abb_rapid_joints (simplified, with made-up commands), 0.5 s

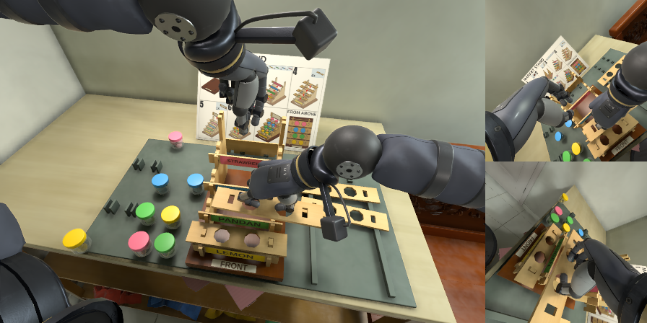R joints 89 22 -91 113 86 -51 -13, 397 87 955, 19 3 -98, -21 98 -1, 18, tips 17 24 107, 17 68 107, 6 45 63, -10 42 56, -22 42 51. L joints 138 47 -104 130 -88 81 -99, 418 141 1140, 0 1 -100, -100 0 0, 13, tips 14 -33 124, 24 -61 125, 6 -61 125, -10 -40 66, -22 -39 59. Torso joints 661. Base. Head 22 46. Camera 125 31 1373, 64 26 -72, 38 -93 0
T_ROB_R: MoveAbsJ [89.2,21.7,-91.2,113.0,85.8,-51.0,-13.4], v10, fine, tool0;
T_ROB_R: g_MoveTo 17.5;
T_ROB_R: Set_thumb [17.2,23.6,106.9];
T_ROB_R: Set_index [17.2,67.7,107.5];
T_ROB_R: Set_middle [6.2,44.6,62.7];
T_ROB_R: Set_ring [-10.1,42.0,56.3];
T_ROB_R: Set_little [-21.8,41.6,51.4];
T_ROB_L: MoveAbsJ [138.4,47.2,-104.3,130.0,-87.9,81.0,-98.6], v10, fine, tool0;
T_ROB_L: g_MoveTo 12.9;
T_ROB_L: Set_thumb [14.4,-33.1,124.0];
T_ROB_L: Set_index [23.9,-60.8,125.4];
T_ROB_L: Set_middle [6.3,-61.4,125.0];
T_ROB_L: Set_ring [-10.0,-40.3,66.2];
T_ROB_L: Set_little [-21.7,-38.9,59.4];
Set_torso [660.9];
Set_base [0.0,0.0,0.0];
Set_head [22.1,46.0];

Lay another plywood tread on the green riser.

T_ROB_R: MoveAbsJ [85.9,11.3,-93.6,103.5,81.2,-48.1,-12.5], v150, fine, tool0;
T_ROB_R: g_MoveTo 2.5;
T_ROB_R: Set_thumb [17.3,29.4,104.1];
T_ROB_R: Set_index [18.3,58.8,104.1];
T_ROB_R: Set_ring [-10.6,41.5,56.8];
T_ROB_R: Set_little [-21.3,41.2,51.7];
T_ROB_L: MoveAbsJ [138.1,47.1,-104.5,130.5,-88.5,80.7,-98.0], v10, fine, tool0;
T_ROB_L: g_MoveTo 13.1;
T_ROB_L: Set_thumb [14.6,-33.6,124.0];
T_ROB_L: Set_index [23.9,-60.7,125.4];
T_ROB_L: Set_middle [6.3,-61.1,125.8];
T_ROB_L: Set_ring [-10.1,-40.4,65.7];
T_ROB_L: Set_little [-21.4,-38.8,59.4];
Set_torso [664.8];
